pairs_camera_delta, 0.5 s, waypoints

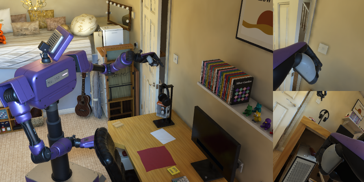R -335 559 2655, 62 61 50, 77 -59 -24, 0, tips 37 77 140, 31 82 217, 11 76 130, -17 70 116, -39 68 104. L 248 -249 2653, 78 62 4, -43 58 -69, 0, tips 37 -77 140, 30 -84 218, 11 -76 130, -18 -70 116, -39 -68 105. Camera 2245, 0 -90 -44

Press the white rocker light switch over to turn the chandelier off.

R: position x=+0 y=+0 z=+0 thumb thumb_x=+0 thumb_y=+0 thumb_z=+0 index index_x=-1 index_y=+2 index_z=+1 middle middle_x=+0 middle_y=+0 middle_z=+0 ring ring_x=+0 ring_y=+0 ring_z=+0 little little_x=-1 little_y=+0 little_z=+0 | L: position x=+61 y=-48 z=+40 rotation rx=-0.3 ry=-14.0 rz=-11.3 thumb thumb_x=+0 thumb_y=+0 thumb_z=+1 index index_x=+0 index_y=+0 index_z=+0 middle middle_x=+0 middle_y=+0 middle_z=+0 ring ring_x=+0 ring_y=+0 ring_z=+0 little little_x=+0 little_y=+0 little_z=+0
